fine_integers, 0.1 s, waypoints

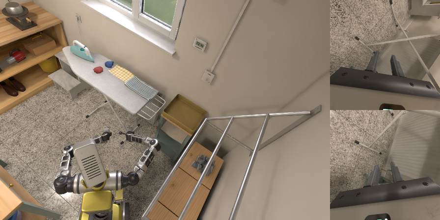R 587 -203 602, 68 0 -73, 73 0 68, 31. L 588 3 602, 68 0 -73, 73 0 68, 33. Base. Camera -266 -179 2195, 56 -21 -80, -11 -98 18
58736,-20327,60181,17824,17862,7027,3115,58774,342,60247,17829,17789,7077,3341,0,0,0

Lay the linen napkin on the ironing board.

58708,-20355,60151,17817,17872,7029,3115,58762,330,60238,17829,17781,7076,3341,-931,82,-1146
